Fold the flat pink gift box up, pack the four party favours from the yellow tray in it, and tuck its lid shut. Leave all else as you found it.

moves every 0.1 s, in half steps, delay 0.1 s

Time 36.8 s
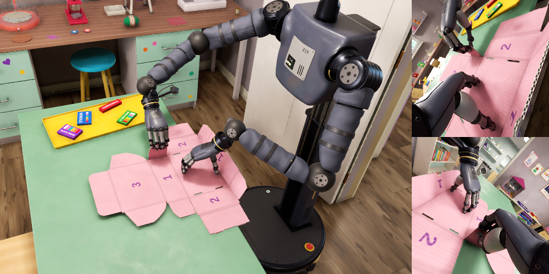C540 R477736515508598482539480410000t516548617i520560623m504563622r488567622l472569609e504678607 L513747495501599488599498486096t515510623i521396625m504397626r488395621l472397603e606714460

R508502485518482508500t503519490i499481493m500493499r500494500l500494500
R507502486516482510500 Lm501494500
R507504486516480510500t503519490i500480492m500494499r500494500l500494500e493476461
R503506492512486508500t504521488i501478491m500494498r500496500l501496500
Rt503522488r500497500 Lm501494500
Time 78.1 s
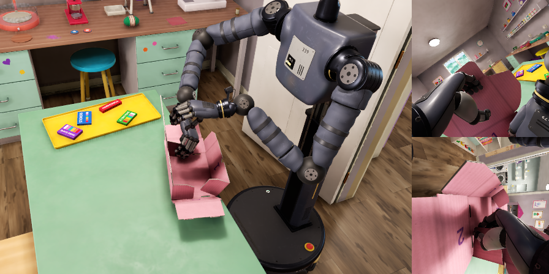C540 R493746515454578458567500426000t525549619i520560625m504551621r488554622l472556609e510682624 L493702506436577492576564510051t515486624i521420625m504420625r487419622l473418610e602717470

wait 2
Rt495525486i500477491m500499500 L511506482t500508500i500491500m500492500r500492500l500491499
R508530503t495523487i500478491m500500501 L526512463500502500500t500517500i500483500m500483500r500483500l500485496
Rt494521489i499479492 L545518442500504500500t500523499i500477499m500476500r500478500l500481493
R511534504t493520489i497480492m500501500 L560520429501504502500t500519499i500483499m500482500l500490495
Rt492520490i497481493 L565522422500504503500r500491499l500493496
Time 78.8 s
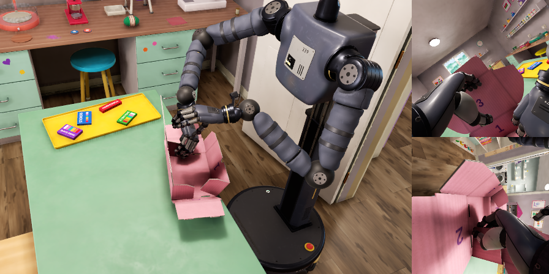C540 R493746514454578458567500426000t528548620i523560625m504551622r488554622l472556609e510682624 L499704499436576493576564509083t515502624i521403626m504404625r487403622l473404607e610717464

Rt495518491 L565524422500504503500i500498499r500496500l499496498e602464429
R507530499 L563524421501504502500r500497500l500498499e602452432
L563524421500504500500l500499500
Ri502481493 L563526421501504502500l500499500
Rt495517491 L562530422501506504500
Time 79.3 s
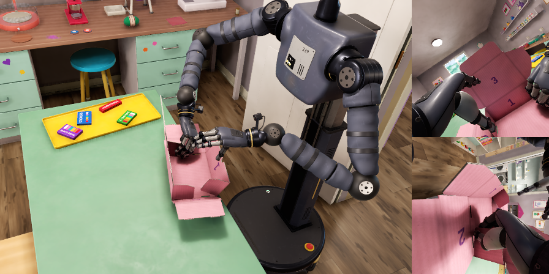C540 R494746515454579459567500426000t524549620i518561626m504552622r488554622l472556609e510682624 L517709479434575495575566506096t515512623i521399626m504394625r487393622l472396603e638706447

Rt495517491 L560538423501508504500
L557544423501508504500
L556548421501508507500
L557548423502510509500
L557548426502510509500
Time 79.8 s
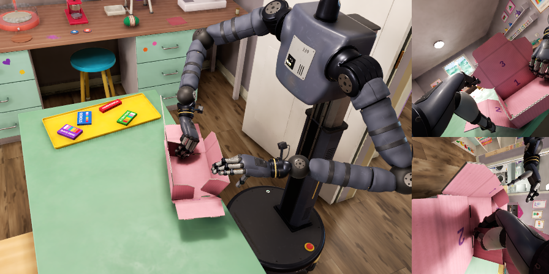C540 R494746515454578458567500426000t525549620i520561626m504552622r488554622l472556609e510682624 L534718459430571501571570501096t515512623i521399626m504394625r487393622l472395602e663694445

L551550428502508506500
L536562441501506504500
L520574456
L508582469
L500584476
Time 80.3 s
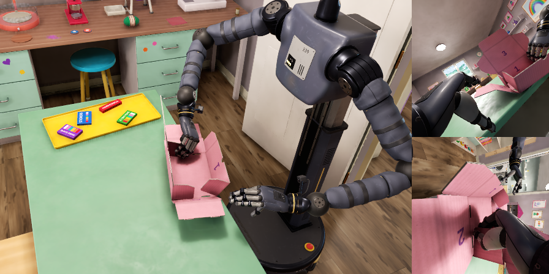C540 R494746515454578458567500426000t525549620i520561626m504552622r488554622l472556609e510682624 L547733442426567506567574497096t515512623i521399626m504394625r487393622l472395602e671696454

L489578478
L477564480
L460542485
L447522488502502499500
L452496491502502496500
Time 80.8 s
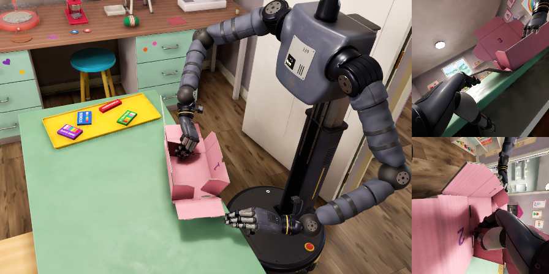C540 R494746515454578458567500426000t525549620i520561626m504552622r488554622l472556609e510682624 L543751438426567507567574497096t515512623i521399626m504394625r487393622l472395602e661706457

L466476498503504492500
L475460511508504488500
L480450523510500484500
L482448534508494482500
L480450544508490482500
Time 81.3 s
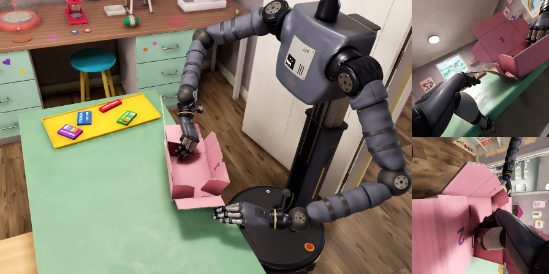C540 R494746515454578458567500426000t525549620i520561626m504552622r488554622l472556609e510682625 L535744440432572512573568499096t515513623i521399626m504394625r487393622l472395602e657699446

L480458553505484485500
L481464557501478489500m501499500
L481468560498474491500i500495498e488514505
L481472557496472495500i500494498e482532519
L483480544495476497500i501493497e483540529
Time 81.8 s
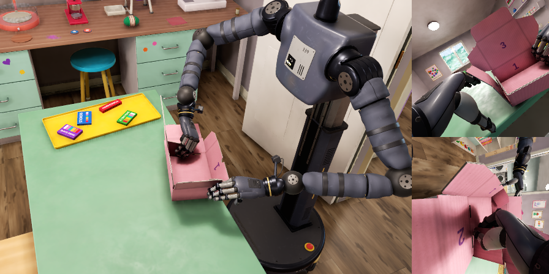C540 R494746515454578458567500426000t525549620i520561626m504552622r488554622l472556609e510682624 L531732454440580503580559514096t515513623i521399626m504394625r487393622l472395602e656694440

L488486532495480497500i501493497e484540533
L489492523493482498500i501494498e485540537
L490496522494480500500i501494498e486544544
L490498522494480500500i501494498
L490500519494482500500
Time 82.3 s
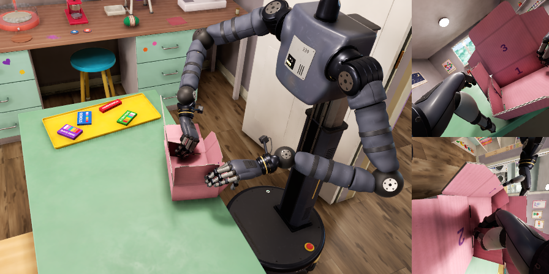C540 R494746515454578458567500426000t525548620i520561626m504552622r488554622l472556609e510682624 L529728463442581487576559527096t515513623i521393624m504393625r487393622l472395602e651705450

L492500512496488498500i500499499
L494502502499496498500
Li500501500
hold
hold
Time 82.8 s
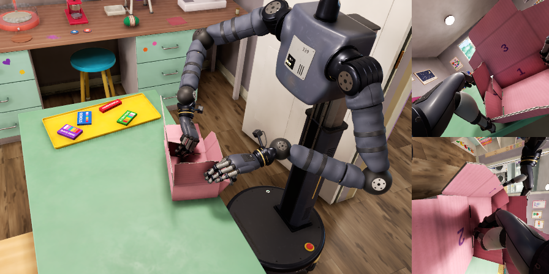C540 R494746515454578458567500426000t525548620i520561626m504552622r488554622l472556609e510682624 L528728466444580480573560532096t515513623i521394624m504393625r487393622l472395602e649710457

hold
L497506497i500496498
L495506497i500495498
L495506497
Li501495498
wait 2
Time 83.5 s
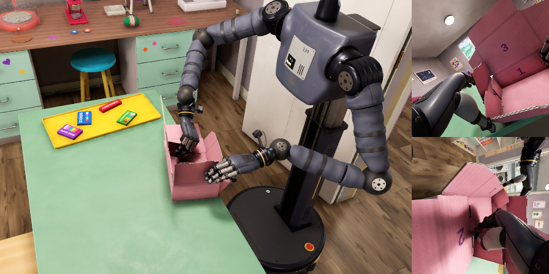C540 R494746515454578458567500426000t525549620i520561626m504552622r488554622l472556609e510682624 L528728466444580480574560532096t515513623i521394624m504393625r487393622l472395602e649710457

L492502499500498500500t500496501i500502500m500504500r500504500l500502502
L489500502500496500500t500492502i500504501l500503502
L486500502498498501500t500495501i500506501m500505500r500504500
L486500499500500503500i500502500m500505500r500504500l500503502
L487500498500500503500i500499499r500504500
L489500499500502503500i500496498m499505500r500504500l500503502
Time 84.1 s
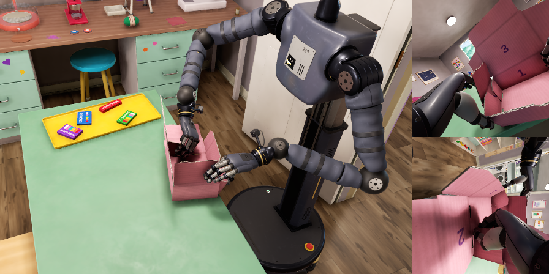C540 R494746515454578458567500426000t525549620i520561626m504552622r488554622l472556609e510682624 L526727467443579479572561533091t514508624i521404627m505399625r487398622l472399604e647712459

L486500502498506507500r500504500
L483500502497512508500i501499498m500505500r500504500l500503502
L486502502498518507500t501492502i501495499m500501500
L489502502500520506500t502479503i501500500m500503500
L490502501501520504500t502472502i501505501m500505500
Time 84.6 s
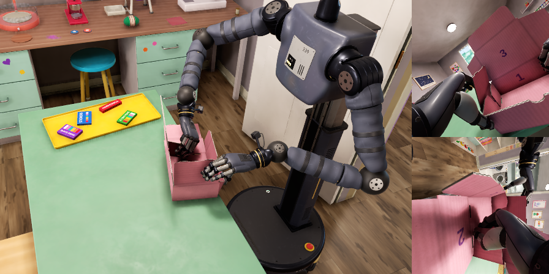C540 R494746515454578458567500426000t525548620i520561626m504552622r488554622l472556609e510682624 L523727468437575483571565526086t514507624i520405627m504405625r487404622l472404606e648711457

L490502501500520503500t501483501i501503501m500503500
L490504501498522501500t501495500i501500500m500502500r500502500l500502501
L491504502500524500500t501504499i501497499r500503500l501503501
L490502504502526499500
L490504504502526496500m500499500
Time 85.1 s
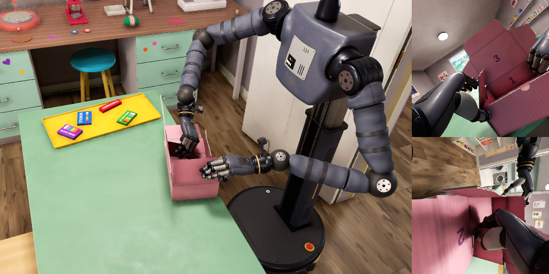C540 R494746515454578458567500426000t525548620i520561626m504552622r488554622l472556609e510682624 L522727469433574495573567512069t514492626i519408628m504409625r487406622l472405607e649705449

L491506505499524493500t501499500m500501500r500502500
L492506507499524490500i502496498
L492506507499526490500m500501500l500501501
L492506507499526490500i502495498
L491506508501522489500i502495498
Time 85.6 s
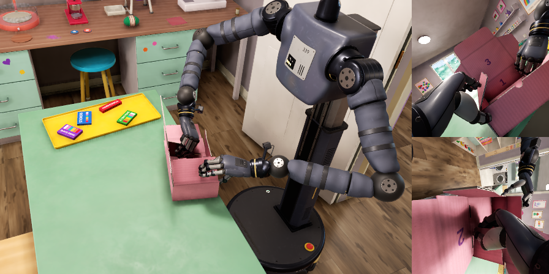C540 R494746515454578458567500426000t525548620i520561626m504552622r488554622l472556609e510682625 L521727470438578509578563495070t514495625i519409628m504410625r487409622l473407608e643694436

L491506508499520487500i502495498
L491508508497520487500i502495498
L492508509495520486500i502495498
L492508509497518484500
L492510507497518484500
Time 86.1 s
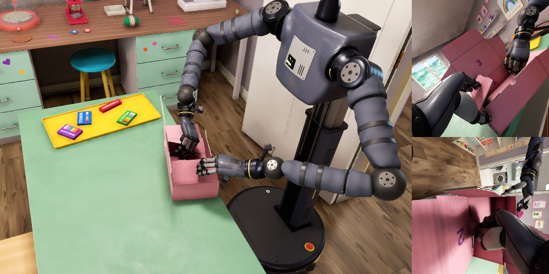C540 R494746515454578458567500426000t525548620i520561626m504552622r488554622l472556609e510682625 L521728472449584517582553479071t513495625i518409628m504410625r487409622l473408608e634680425

L492510507494516484500
L492510507494516484500
L492512507494514484500
L492512507493512483500
L494514508491510481500
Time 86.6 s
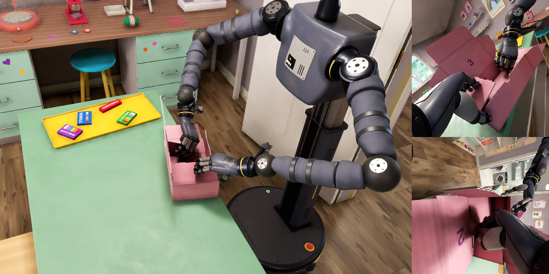C540 R494746515454578458567500426000t525548620i520561626m504552622r488554622l472556609e510682625 L520729473463591518585541466071t515495625i518409628m504410625r487409622l473408608e621665419

L494516508491510481500
L492520509489512478500
L491522505485512473500t501497500i502497498
L493524498482508470500t501495500
L496524495485504473500t500494500i500499499m501502501e417426527
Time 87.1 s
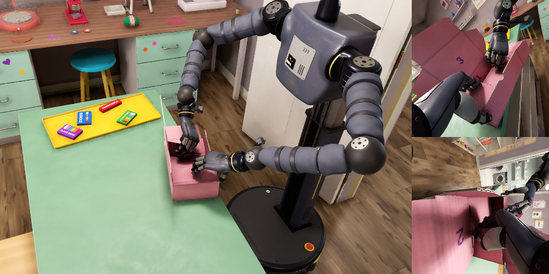C540 R494746515454578458567500426000t525548620i520561626m504552622r488554622l472556609e510682624 L520732475480597512586523455071t515495625i520407628m503409625r487409622l473408608e604649419

L498522494490500482500t500492500i500502500m501504501r500502500l500501500
Lt500491500i500504500m500505500r500504500l500502501
Lt500490500i500505500r500505500
Lt500488499i500504500m500505499r500506500l500502501
Lt500487499i500504500m500506500r500507500l500503500
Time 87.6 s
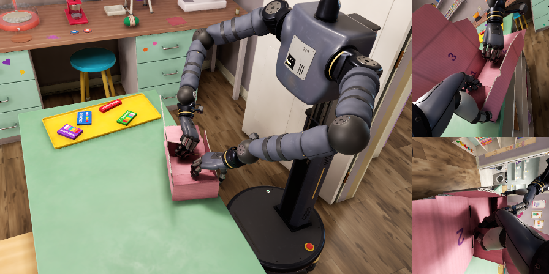C540 R494746515454578458567500426000t525548620i520561626m504552622r488554622l472556609e510682624 L520733475491600505588510453065t516491625i521410627m504411625r487407621l473409609e594639422

Lt500486498i500505499m500506499l500503500
Lt500484498i500506499m500507499r500508501l500503500
Lt500486498r500509501l500503500
Lt499491499i500500499m500504500r500510501l500503500e507518496
Lt499494500i500497500r500509500e516532491
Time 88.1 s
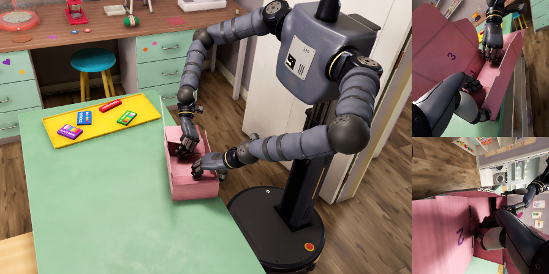C540 R494746515454578458567500426000t525548620i520561626m504552622r488554622l472556609e510682624 L520734475492600504588509453055t516488624i521418626m504418624r488410622l473414609e594639422

Lt499496500i500495500m500500501e520540493
Lt499497500e523544493
Lt499497500i500497500m500499501e526546493
Lt499498500m500499500e532552494
Li500498500e531554496
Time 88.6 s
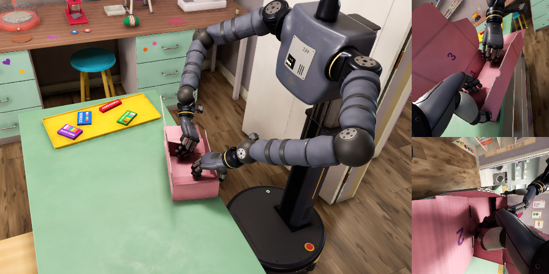C540 R494746515454578458568500426000t525548620i520561626m504552622r488554622l472556609e510682624 L520734475492600504588509453060t516491624i521413626m504419625r488413622l473417609e600648420

L498510494t499498500e527554500
Le527556503
Le528556505
Lt499498500i500499500m500499500e526556509
Le521544508
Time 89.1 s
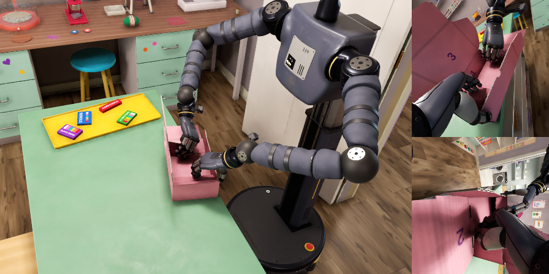C540 R494746515454578458568500426000t525548620i520561626m504552622r488554622l472556609e510682624 L520734475492600504588509453062t516492624i521411626m504418625r488415622l473417609e607662420

hold
hold
hold
hold
hold
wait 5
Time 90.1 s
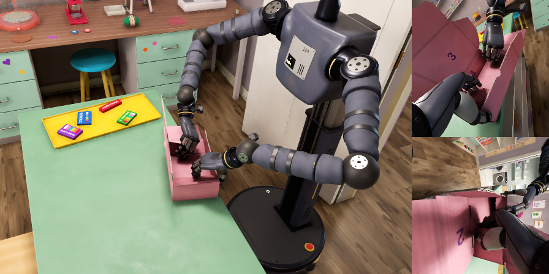C540 R494746515454578458568500426000t525548620i520561626m504552622r488554622l472556609e510682624 L520734475492600504588509453063t516492624i521411626m504417625r488416622l473417609e610667421

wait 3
L501514489498512494500t499499500r500503500
L503516482496524493500t499501500m500497500r500499500l500497500
L501516480496530493500t499507500i500497500m500491500r500493500l500492499
L500516482498530494500t497505500i500499500m500493500r500494500
L495516483499530496500t497505500i500499500m500495500r500494500l500495499
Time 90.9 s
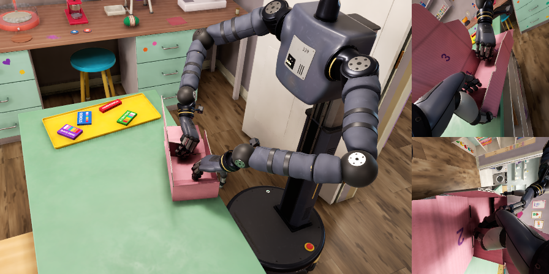C540 R494746515454578458568500426000t525548620i520561626m504552622r488554622l472556609e510682624 L521736473496600503579505439069t518495625i521409626m504412625r488411621l473411609e608665421

L491514487497528497500t497500500i500503500m500502500r499500500l500501501
L489512494497522497500t499492500i500502500l500503501
L492510497499516496500t500490500i500502500l500502501
L493508498500514497500i500502500r500502500l500501500
L493508498500514497500t500494500i500503500m500503500l500504500
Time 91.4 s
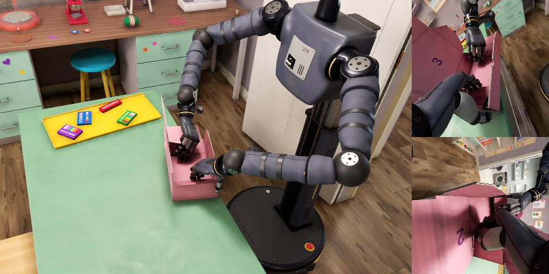C540 R494746515454578458568500426000t525548620i520561626m504552622r488554622l472556609e510682624 L520737471498600502565502424065t515491625i521411626m504412625r487409621l472410609e604666422

L493510498497512497500t500493500i500503500m500504500l500505500
L490510498497512497500t500493500i500503500m500504500r500502500l500504500
L490510498499512498500t499492500i500503500m500504500l500502500
L490512495499512498500t499490499i500504500m500504500r500502500l500502500
L488516495496518498500t499489499i500504500m500504500r500502500l500502500
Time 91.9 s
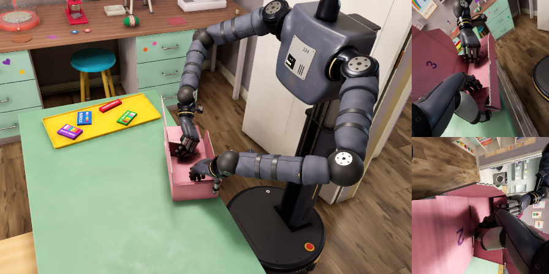C540 R494746515454578458568500426000t525548620i520561626m504552622r488554622l472556609e510682624 L519739471500600500555501417058t516488625i521416626m504415625r487412621l473416609e601668423

L486522493495528497500t499488499i500505500m500505500r500502500l500503500
L485524492495532497500t499487499i500506500m500506500r500502500l500503500
L485524492497532497500t499487498i500506499m500507499r500502500l500504500
L486520493500528500500t499487498i500507499m500507499r500502500l500504500
L488518492503522500500t499486497i500507499m500507499r500503500l500505500
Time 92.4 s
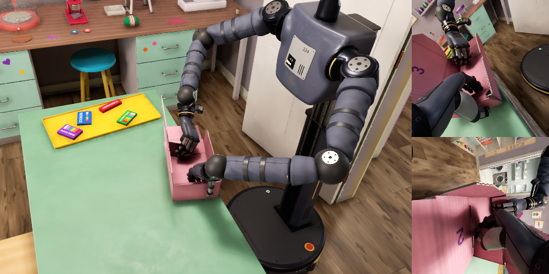C540 R494746515454578458568500426000t525548620i520561626m504552622r488554622l472556609e510682624 L517743469501600497533497406040t517479624i521424625m505423624r487415621l473421609e593670427

L488516492506520500500t498485497i500506499l500504500
L486516493506520500500t497485497i500507499m500505500r500503500l500504500
L489512496503512500500t496485497i500507499m500504500r500503500l500503500
L490510501t496486497i500507499m500505500l500503500
L490508501t495484496i500507499m500504500r500503500l500503500
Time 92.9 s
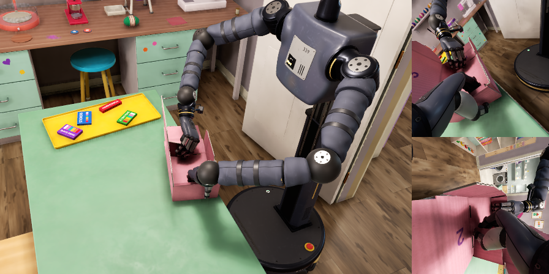C540 R494746515454578458568500426000t525548620i520561625m504552622r488554622l472556609e510682624 L516745467500600499518499402026t519471623i521431624m505430624r488419621l472427609e589673430

L492508499t495483495i500508498m500505499r500503500l500503500
L490508498t495482494i500508498m500505499r500503500l500503500
L492506497t495482494i500509498m500505499r500503500l500503500
L490504498t495483495m500505499r500503500
L490504498t495483495i499509498m500505499r500503500l500502500
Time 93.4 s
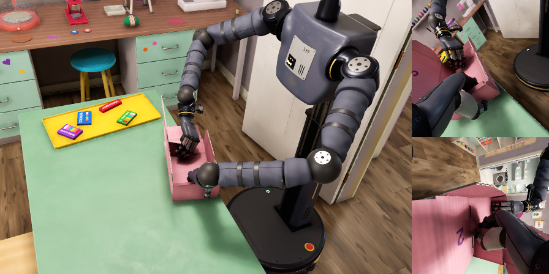C540 R494746515454578458568500426000t525548620i520560625m504552622r488554622l472556609e510682624 L516745466500600499518499402014t518465621i521436624m505435624r488423621l472432609e590673430

L490502498t495483494i499510497m500505499r500503500l500502500
L492502497t495482493i499512496m500507498r500503500l500503500
L490502495t496481493i500513496r500504500l500503500
L490502495500500500500t496480492i500514495m500508497e496492498
L490502495t496479492i500515495m500509497r500504499
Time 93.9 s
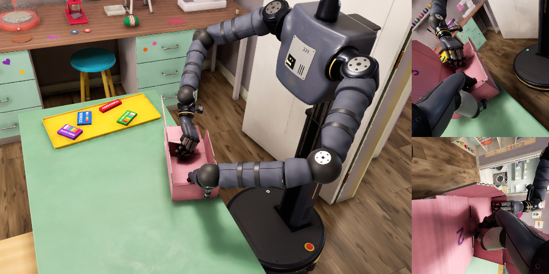C540 R494746515454578458568500426000t525548620i520561625m504552622r488554622l472556609e510682624 L516745465500600500518500402011t518462622i521436624m504436625r488428621l472436609e590673430

L492502497t496479491i499516494m500510496r500504499l500501500
Lt496478490i499517494m500511496
L492502497t496477490i499518494m500512496r500503500l500502500
Lt496476489
Lt497475489i499517493m501511496r500502500l500502500
